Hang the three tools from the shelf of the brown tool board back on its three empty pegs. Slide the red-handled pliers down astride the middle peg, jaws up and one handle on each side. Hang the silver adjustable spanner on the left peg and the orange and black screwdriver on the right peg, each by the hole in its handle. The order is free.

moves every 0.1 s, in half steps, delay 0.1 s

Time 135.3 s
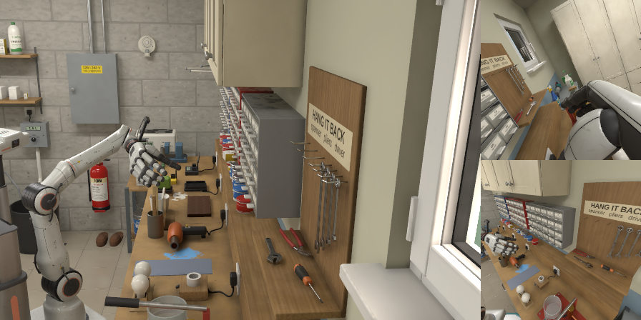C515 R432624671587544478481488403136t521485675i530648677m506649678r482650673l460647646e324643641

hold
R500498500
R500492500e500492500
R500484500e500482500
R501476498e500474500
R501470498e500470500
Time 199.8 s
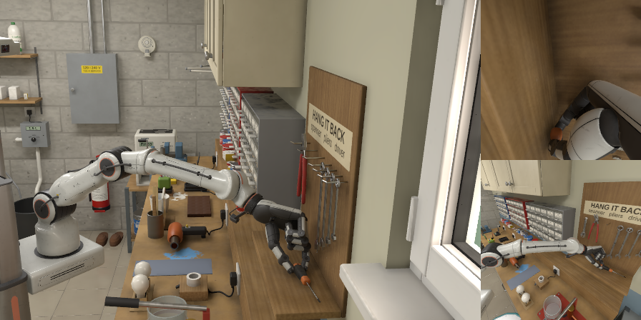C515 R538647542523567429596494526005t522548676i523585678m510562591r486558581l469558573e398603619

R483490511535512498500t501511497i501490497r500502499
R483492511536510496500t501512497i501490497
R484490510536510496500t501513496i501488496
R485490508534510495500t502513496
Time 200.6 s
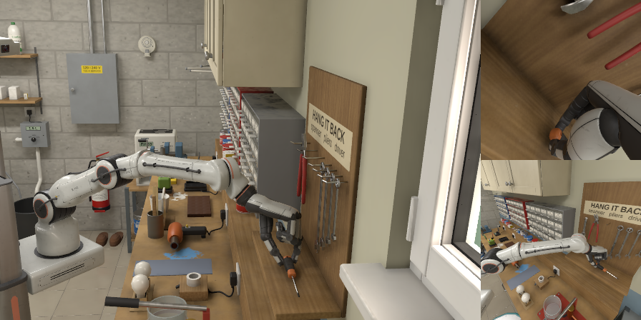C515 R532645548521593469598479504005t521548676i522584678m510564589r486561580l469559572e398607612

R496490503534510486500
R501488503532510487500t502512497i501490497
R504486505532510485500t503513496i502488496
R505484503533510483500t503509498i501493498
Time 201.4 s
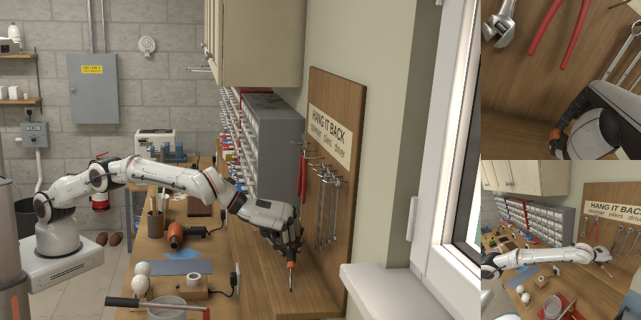C515 R535639552541591512590463476005t522548676i522584678m510564589r486561580l469559572e394607606

R495478504523516478500i500496499m500500501
R492478503521518477500r500500501l501500501
R492478503521520477500t501505499m500499502
R492476503521522477500t502506499i501494498
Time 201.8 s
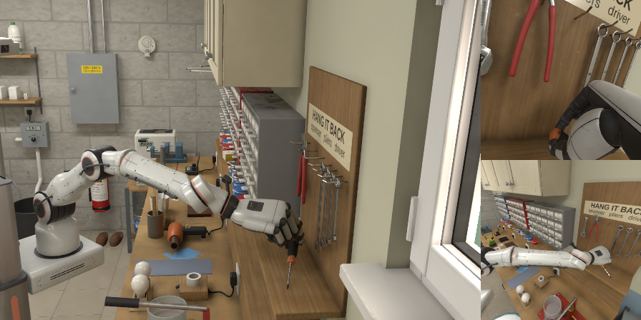C515 R536634553557579522579454459005t522548676i522585678m510564589r486561580l469559572e388598609

R492474503521520477500t502507499i501492498
R491476504521520477500t502509498i501491498m499501499r499500499
R492478503521520477500t501508498i501493498r499501499l500500499
R491480504523518478500t501509497i501492497
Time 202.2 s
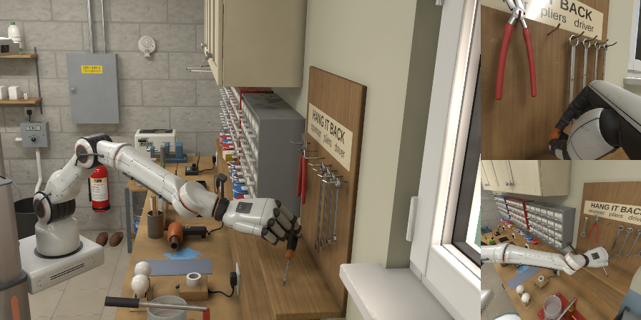C515 R535628552573564523563450440005t522548677i522585678m510563590r486561581l469559573e383590613

R492482503521518482500t502511497i502490497
R494486503514512487500t502512496i502488496r500500499
Rt503513496
Rt502511497i501490497
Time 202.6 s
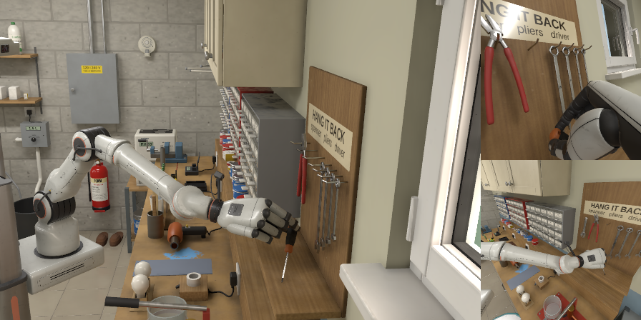C515 R534624553584550522548452426005t522548676i523585678m509564589r485561580l469559572e380586617

Rt501506499i500494499m500500499
Rt501505499i500495499m500499500
Rm500499501r500500501l501500501
R499494502i501496499m500499502
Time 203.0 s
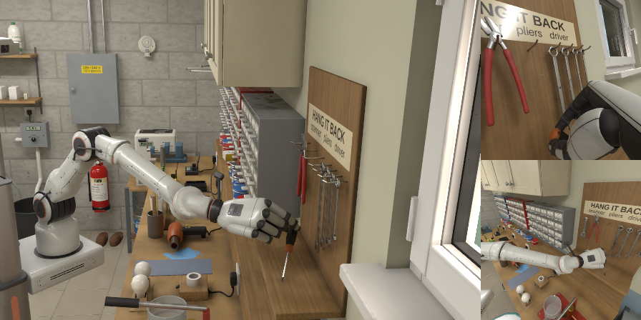C515 R534624553584550522547452426005t522548677i522585678m509564589r485561579l469559572e380586617

R499490502t502505499m500500502r500499502l501499502
R496476503504500500500m500500503r500499502l501499502
R495454502512498499500t501504499
R493438501518498500500t501505498i500495498
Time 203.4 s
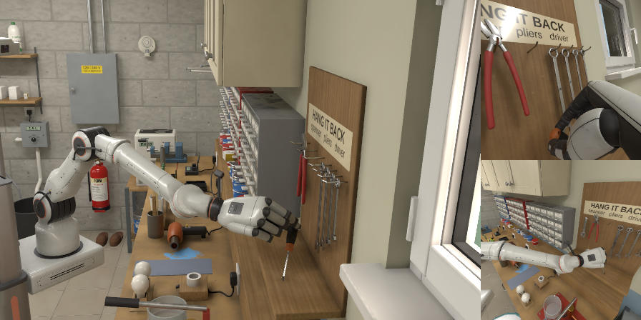C515 R534622553584549523548453426005t523548677i523585678m509563591r486560582l469558574e380586617

R489436499520500501500t500506498i500494498
R488438498520502501500t500507498i500493498m500500499r500501498l500501499
R488438496518504500500t500508498i501492498m500501498
R488438496517504502500t500509498i501491498m500501497r500501498l500501498
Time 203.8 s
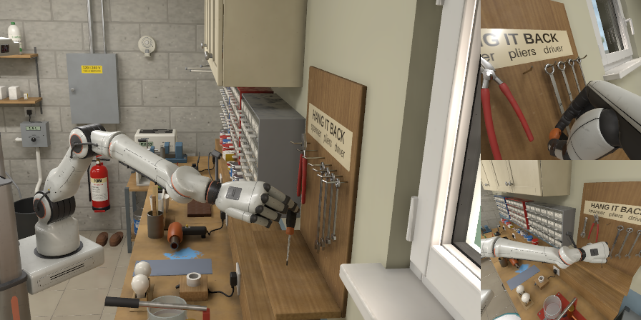C515 R532609553584546530548465420005t523548676i522585678m509563592r486560582l469558574e378584617

R488442496519506503500r500501498
R488444496519508503500
R489448499517510502500m500500499
R489448499517512502500
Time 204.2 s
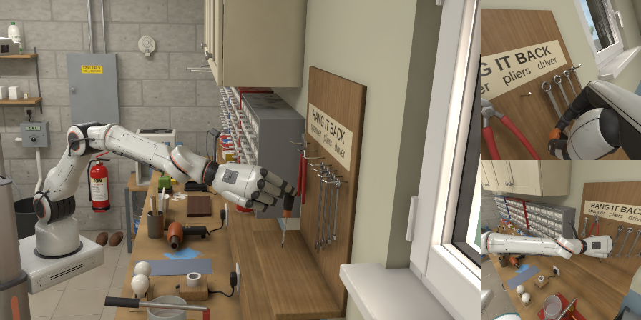C515 R530596551584543532545477414005t523548677i522584678m509564590r486561580l469559572e376582618

R490452502516512504500
R493458505513514505500
R495460506513516505500
R494462508514518503500
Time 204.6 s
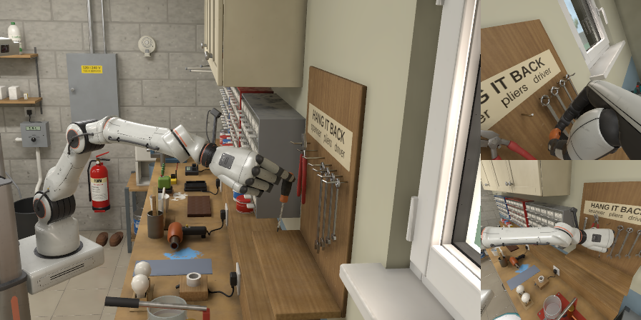C515 R528586551586541530537489408005t522548677i522584678m509564589r486561580l469559572e375581620

R494466508512520504500
R494466511510520503500
R495466513508522502500
R494462511504526500500
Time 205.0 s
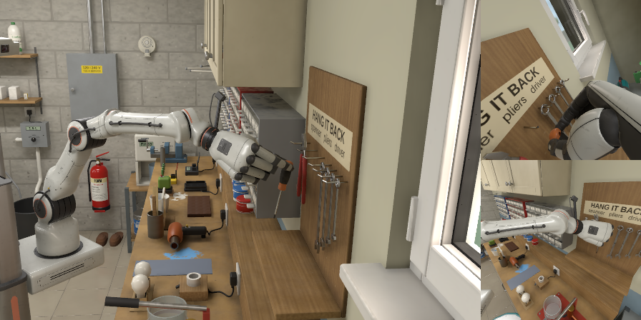C515 R527578552589540521524499403005t522548677i522584678m509564589r486561580l469559572e375579623

R492456512502528496500
R497462510501524494500
R512482508
R520500506
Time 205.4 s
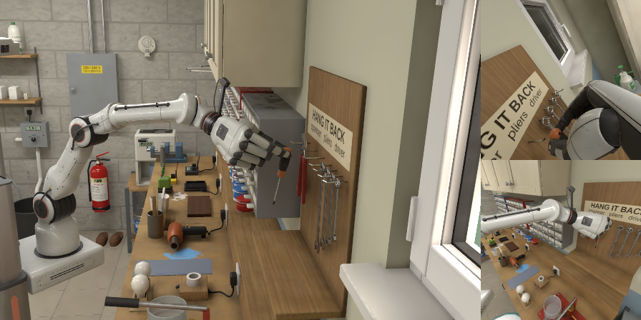C515 R526569553593537505505502400005t522548677i522584678m509564589r486561580l469559572e375578628

R512504502
Rt500506498i501494498
Rt500504499i501497499m500500501r500499501l501500501
Rm500499503r500499502l501499502
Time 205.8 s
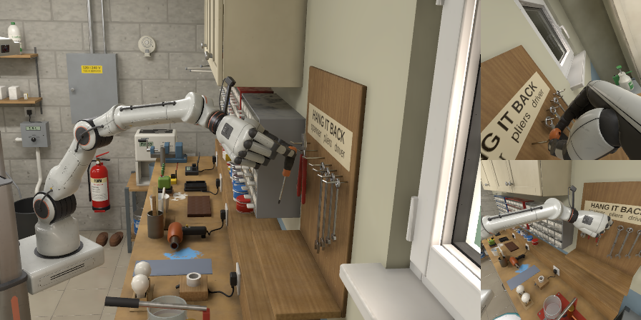C515 R529570553593537504504502400005t522548677i522585678m509564589r486561580l469559572e378580628

R499502502m500499504r500499503l501499503
R502502501497500501500
R503502499496498500500i500495499r500499501
R502502501496498498500m500500501
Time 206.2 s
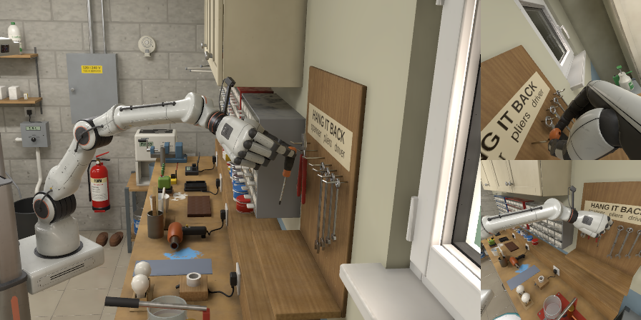C515 R530570553593538504504501400005t522548677i523585678m509563593r486560583l469558575e378580627

R502504501496498498500
R502502501
R502502501497500501500
hold
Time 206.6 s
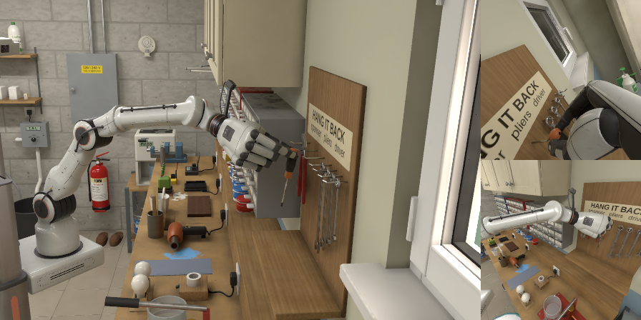C515 R531571553593537504505498400005t522548677i522585678m509563593r486560583l469558575e378580627

R498498504498500499500
hold
hold
R500498500501500503500
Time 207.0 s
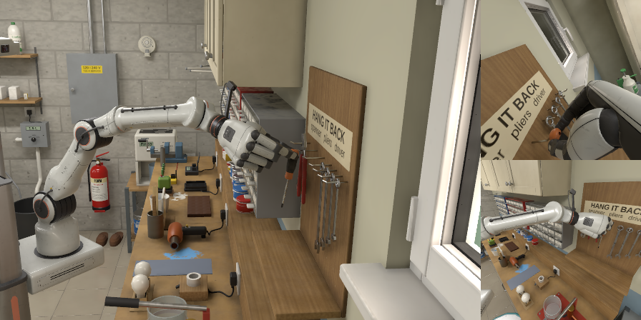C515 R531571553593537504505497400005t522548677i522585678m509563593r486560583l469558575e378580627

R504496500499500511500
R508496502500498513500
R511498506499498511500t500506498i501494498
R509502505499500506500t500507498i501493498m500500499r499501499l501500499
